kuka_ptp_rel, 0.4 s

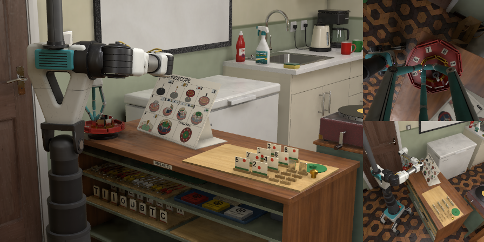R joints 82 12 -86 98 81 -93 121, 535 100 912, -1 1 -100, 81 -58 -1, 0, tips 0 -9 199, 5 2 198, -4 2 199. Torso joints 364. Base. Camera -1827 -902 1543, 94 24 -25, 24 -97 0

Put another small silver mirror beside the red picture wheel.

PTP_REL {A1 -0.37, A2 0.03, A3 -0.24, A4 -0.06, A5 -0.41, A6 0.28, A7 -0.07}
GRIP(3.1)
